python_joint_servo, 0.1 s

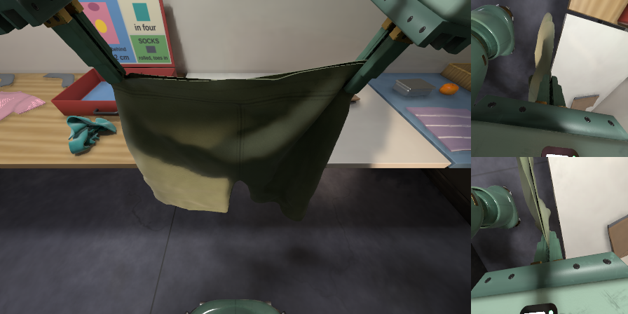R joints 123 45 -64 112 -120 136 -68, 451 -175 331, 18 17 -97, 98 1 18, 3. L joints 132 46 -73 109 162 -129 27, 451 174 346, 17 -17 -97, 99 -1 17, 4. Torso joints 200. Base. Head 0 50. Camera 208 0 447, 64 0 -76, 0 -100 0
right.servo_j([2.141, 0.786, -1.118, 1.955, -2.099, 2.381, -1.189])
right.gripper.move(0.003)
left.servo_j([2.297, 0.799, -1.280, 1.906, 2.830, -2.260, 0.468])
left.gripper.move(0.004)
torso.move(0.200)
base.move(0.000, 0.000, 0.000)
head.move(0.000, 0.870)

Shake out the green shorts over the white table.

right.servo_j([2.141, 0.787, -1.117, 1.955, -2.098, 2.380, -1.190])
left.servo_j([2.299, 0.799, -1.282, 1.906, 2.832, -2.262, 0.469])
left.gripper.move(0.005)
